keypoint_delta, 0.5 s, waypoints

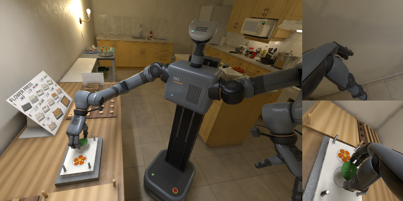R -312 583 502, 0 100 -1, -18 -1 -98, 52, tips 17 13 124, 27 82 124, 6 80 125, -13 40 65. L 444 432 250, 0 100 1, -42 -1 91, 96, tips 17 13 122, 29 -106 123, 6 -107 125, -18 -107 121. Camera 1548, 4 53 85, 100 -8 0

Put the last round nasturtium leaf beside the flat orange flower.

R499532502500500496499500505t500502500i500500500m500499500r500500500 L500500500
